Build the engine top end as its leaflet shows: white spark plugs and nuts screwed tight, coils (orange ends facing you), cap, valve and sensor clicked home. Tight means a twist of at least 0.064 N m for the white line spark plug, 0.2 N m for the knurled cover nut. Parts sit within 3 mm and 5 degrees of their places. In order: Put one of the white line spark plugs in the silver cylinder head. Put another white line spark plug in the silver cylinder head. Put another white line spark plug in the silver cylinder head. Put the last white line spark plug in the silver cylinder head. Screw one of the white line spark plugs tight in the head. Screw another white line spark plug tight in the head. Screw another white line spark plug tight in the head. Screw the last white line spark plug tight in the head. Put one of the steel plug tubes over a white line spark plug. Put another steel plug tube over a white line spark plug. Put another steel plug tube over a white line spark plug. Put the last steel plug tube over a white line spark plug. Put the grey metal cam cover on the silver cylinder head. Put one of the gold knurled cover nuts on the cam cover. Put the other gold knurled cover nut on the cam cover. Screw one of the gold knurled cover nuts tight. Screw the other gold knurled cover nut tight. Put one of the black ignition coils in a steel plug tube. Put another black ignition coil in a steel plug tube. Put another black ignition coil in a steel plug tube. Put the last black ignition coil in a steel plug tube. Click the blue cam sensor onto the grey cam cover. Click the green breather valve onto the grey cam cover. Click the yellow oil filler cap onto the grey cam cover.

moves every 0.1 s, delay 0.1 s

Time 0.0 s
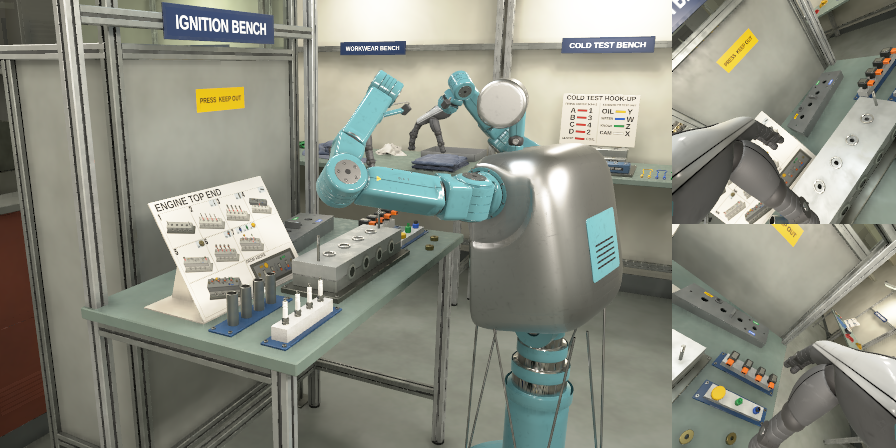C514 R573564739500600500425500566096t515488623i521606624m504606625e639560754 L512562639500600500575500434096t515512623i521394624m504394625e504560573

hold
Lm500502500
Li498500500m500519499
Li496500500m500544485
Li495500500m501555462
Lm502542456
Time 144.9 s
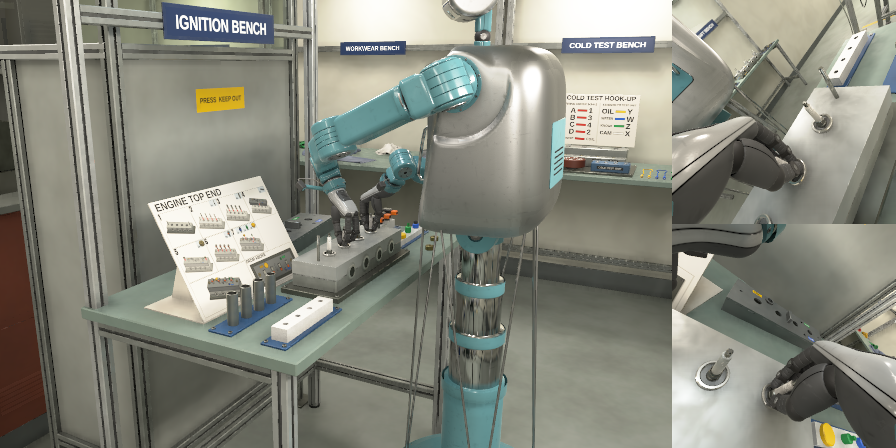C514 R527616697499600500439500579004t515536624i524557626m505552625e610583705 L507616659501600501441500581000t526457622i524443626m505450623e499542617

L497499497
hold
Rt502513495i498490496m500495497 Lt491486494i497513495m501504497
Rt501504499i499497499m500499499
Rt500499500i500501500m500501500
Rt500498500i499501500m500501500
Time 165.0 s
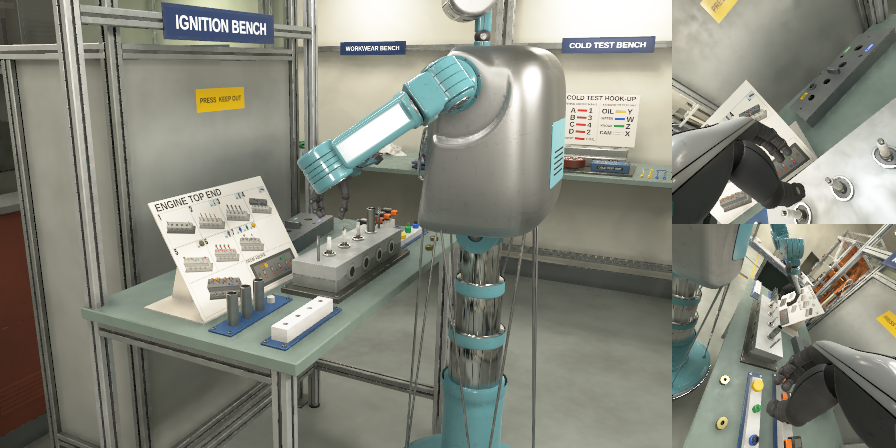C514 R583577749500600500415500447022t515528624i524565626m507566625e663544734 L496597653499600499591500459041t515481624i524425626m506425626e495552574

L469502456500492500500e503484456
L469502456500492500500e505482457
L469502456500493500500e507481459
L470503456500493500500e509480461
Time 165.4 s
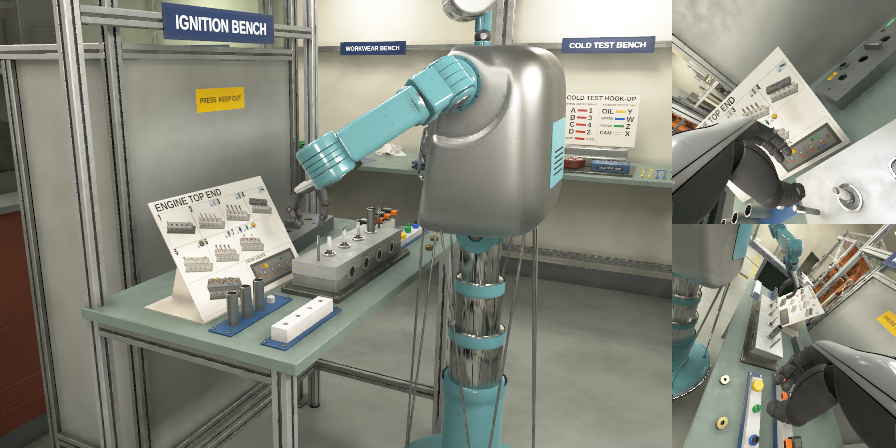C514 R583577749500600500415500447022t515528624i524565626m507566625e663544734 L482598634500600499595500470041t515481624i524425626m506425626e496545554

L470506456500492500500
L469509457500492500500
L470513458501492500500
L471517459501493500500
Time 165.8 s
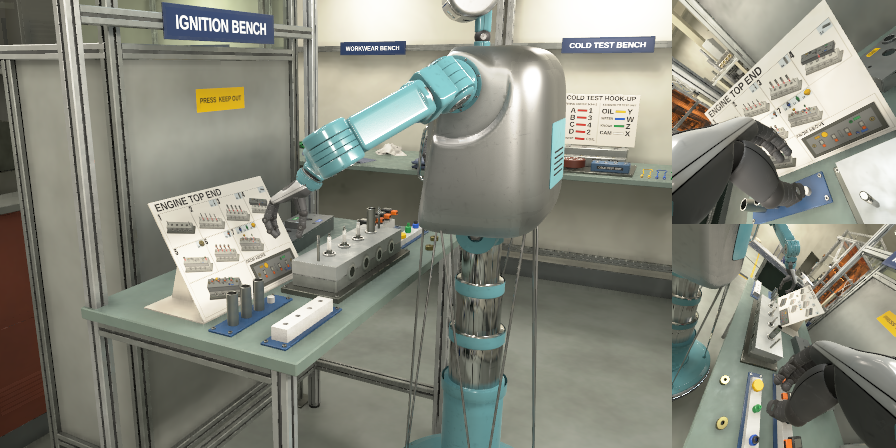C514 R583577749500600500415500447022t515528624i524565626m507566625e663544734 L469600615500600499598500481041t515481624i524425626m506425626e500537539

L473521461500493500500
L476524465500493500500
L482525474500495501500
L490525486500497501500
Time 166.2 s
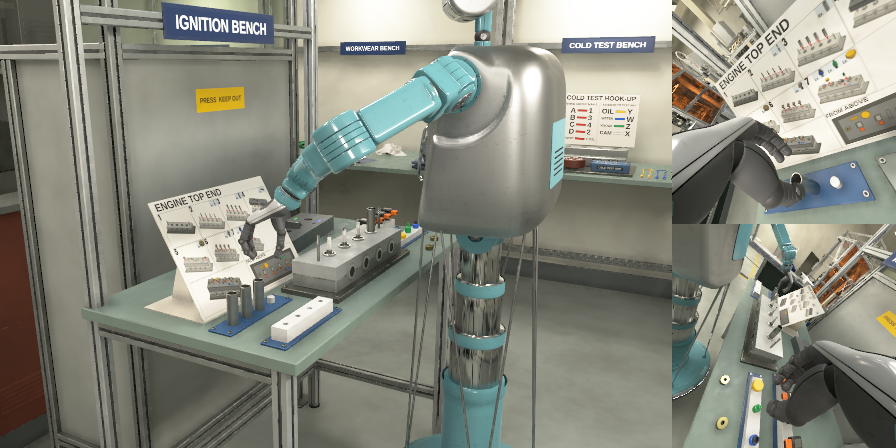C514 R583577749500600500415500447022t515528624i524565626m507566625e663544734 L457609599501600500600499492041t515481624i524425626m506425626e505534532

L496520495
L499510499
hold
hold
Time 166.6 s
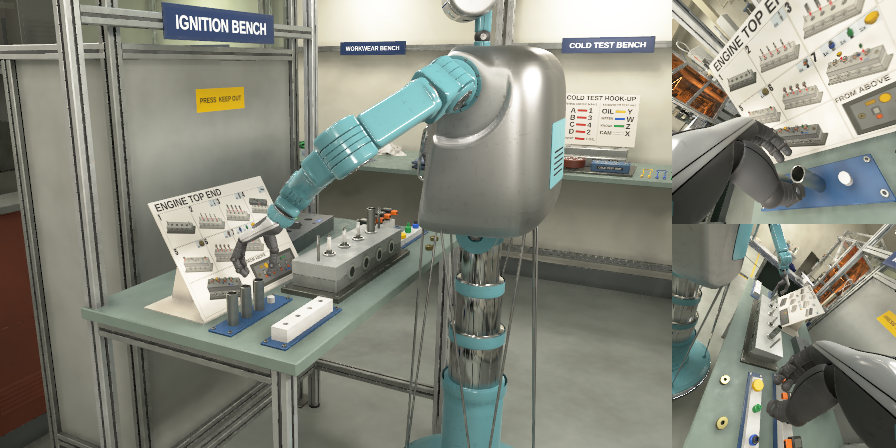C514 R583577749500600500415500447022t515528624i524565626m507566625e663544734 L455617595500600500600500494041t515481624i524425626m506425626e505537532

hold
hold
L500510500e498502504
L500521500
L499524500
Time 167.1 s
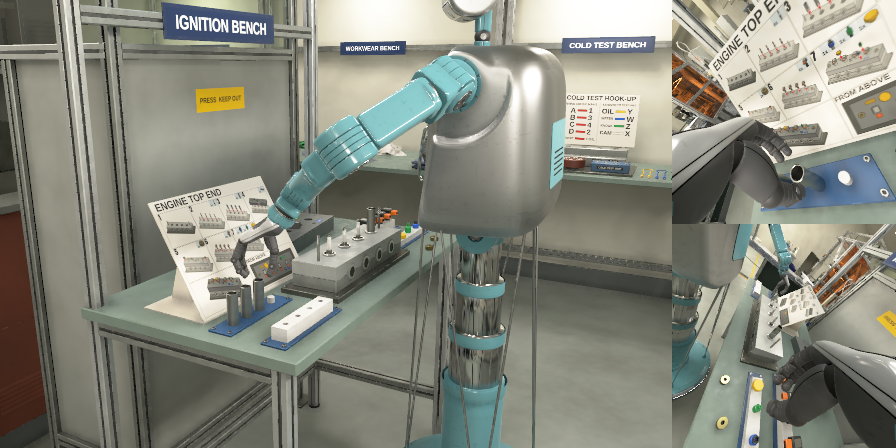C514 R583577749500600500415500447022t515528624i524565626m507566625e663544734 L455618595500600500600500494041t515481624i524425626m506425626e505537533

L500521500
L500511500
hold
L500500500
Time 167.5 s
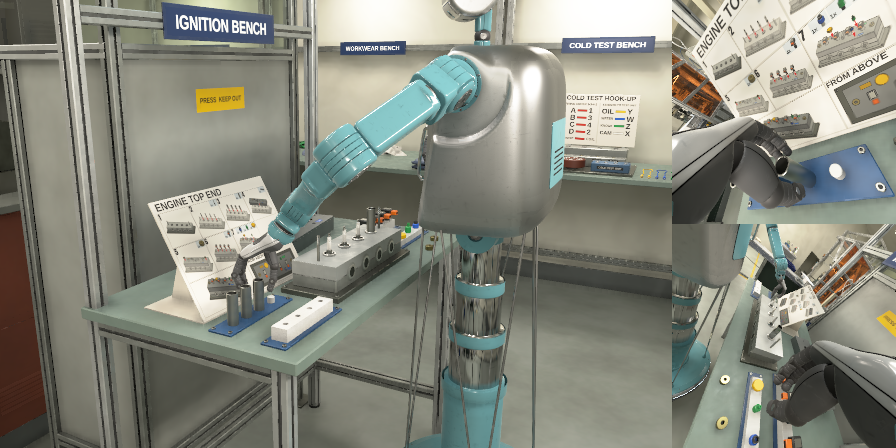C514 R583577749500600500415500447022t515528624i524565626m507566625e663543734 L454627595500600500600500494041t515481624i524425626m506425626e505541536

hold
Lt500496500i500504500m500503500
Lt500494500i500506500m500506500
Li500506500
Lt500495500i500506500m500506500
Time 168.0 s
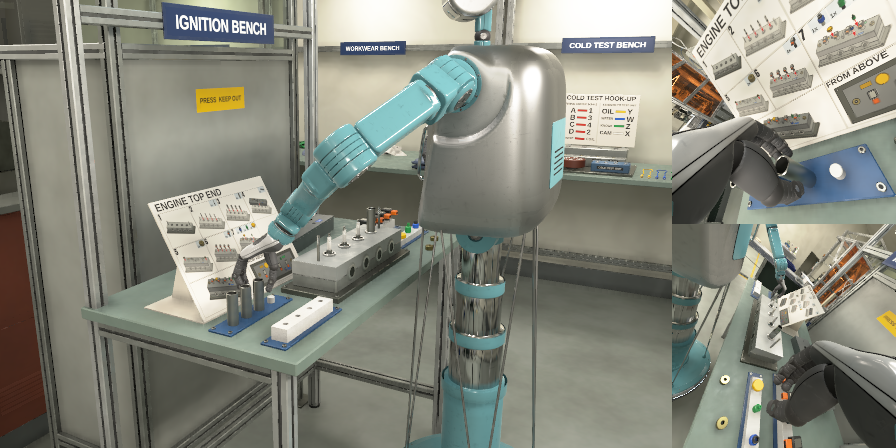C514 R583577749500600500415500447022t515528624i524565626m507566625e663543734 L454627595500600500600500494033t515477624i524430626m506429626e505541536

Lt500496500i500506500m500506500
Lt500496500i500506500m500506500
Lt500496500i500507500m500506500
Lt500499500i500507500m500506500
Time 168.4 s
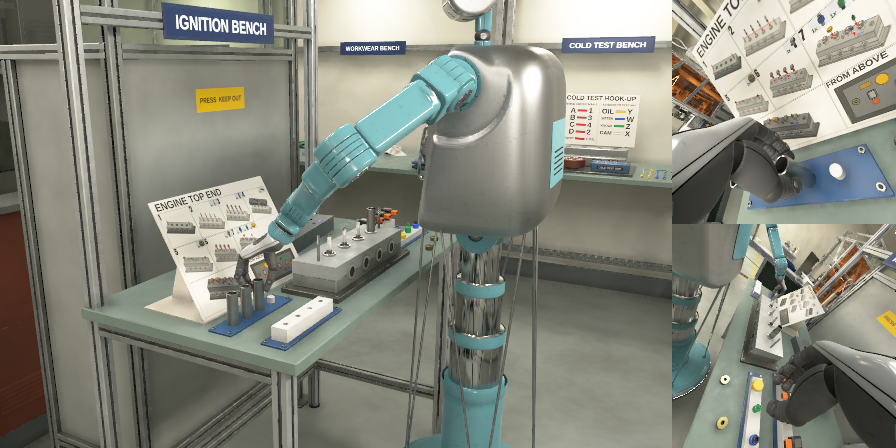C514 R583577749500600500415500447022t515528624i524565626m507566625e663543734 L455627595500600500600500494022t515473624i524436626m506436626e505541536

Lt500501500i500501500m500506500
L500499500t501495499i500504499m500502499
L501497500t501487497i499505498m500502498
L500489500t501485496i499506497m500503497
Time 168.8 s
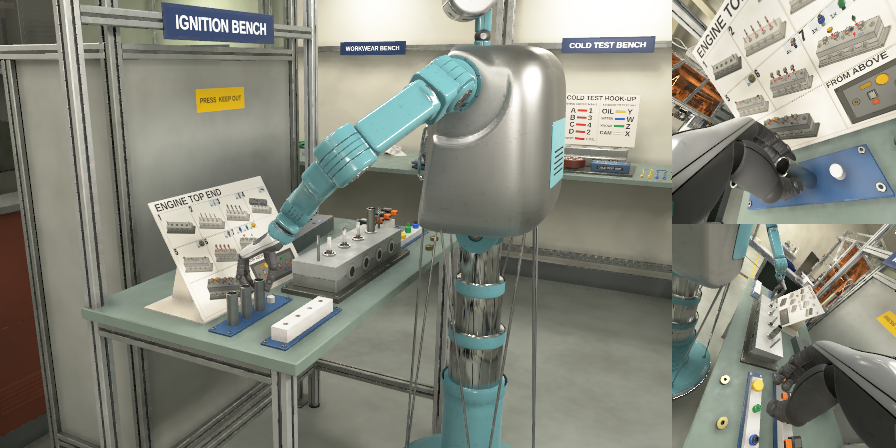C514 R583577749500600500415500447022t515528624i524565626m507566625e663543734 L455626595500600500600500494020t515474625i524439626m507440626e505541536

L500481500t501487497
L501478501t502487497i499508498m499506498
L503477505500501500500t502487497i498509498
L508473511500502500500t502485496i498510497m499507497
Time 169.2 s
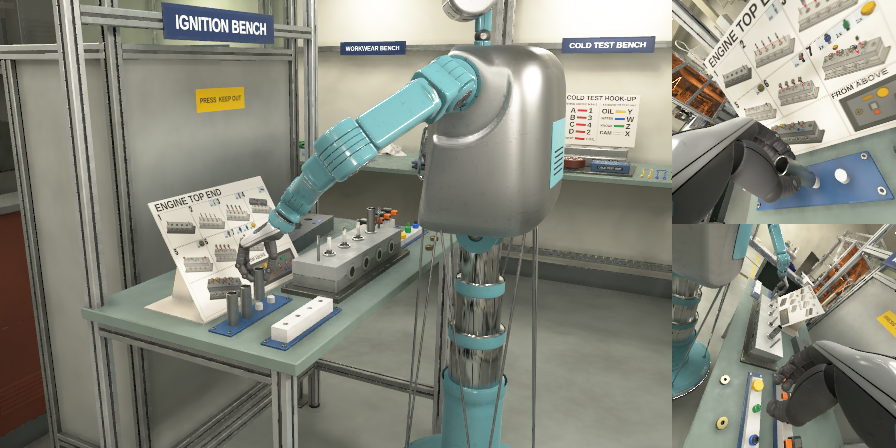C514 R583577749500600500415500447022t515528624i524565626m507566625e663543734 L455619595500600500600500494018t514472624i525438626m506439625e505538534

L514469520500504500500t502484496i498511497m500507497
L520466527500505500500t503483495
L524465532500506499500e492496507
L526465534500506499500e489498511
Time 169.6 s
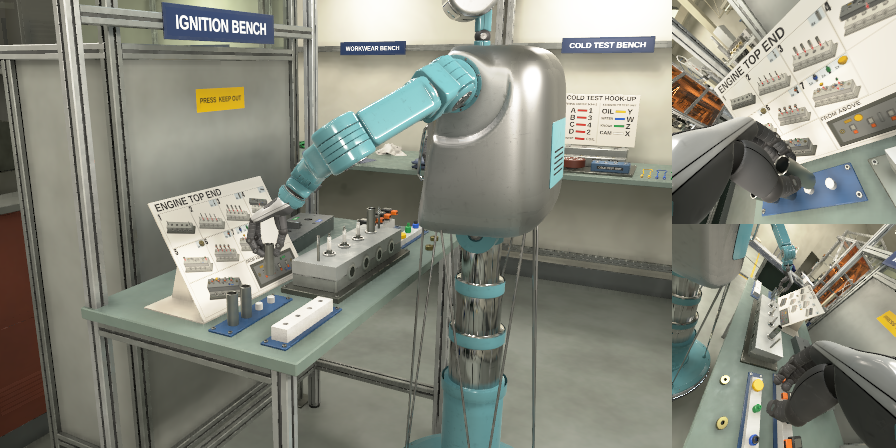C514 R583577749500600500415500447022t515528624i524565626m507566625e663543734 L462605605499600500599501488017t514472624i525439626m506440625e504535533

L526466535500506500500e488501516
L527468537500507500500
L527471538500507500500
L530479540500506499500
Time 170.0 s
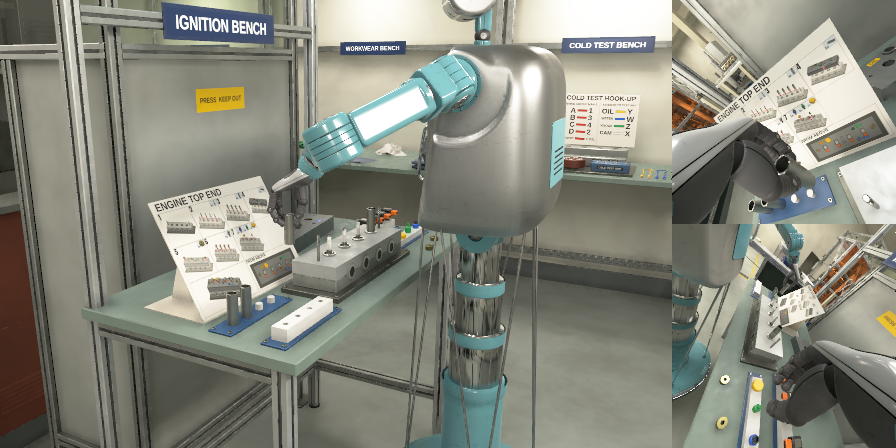C514 R583577749500600500415500447022t515528624i524565626m507566625e663543734 L473591620499600500598501478017t515471624i525439626m506440625e499535539

L531485543500506499500
L532492544500506500500e486517547
L533497544500506500500e489516550
L533500545500507500500e494516552
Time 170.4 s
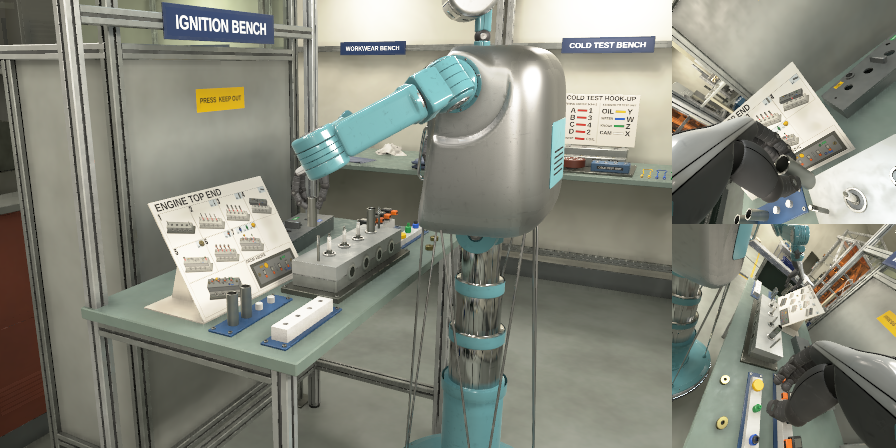C514 R583577749500600500415500447022t515528624i524565626m507566625e663544734 L487586638500600500595500470017t515471624i525439626m506440625e493542556

L533501545500507500500e499516553
L533502544500506500500i497511496e502514553
L533502544500506500500e506511553
L533502545500506500500e510509552
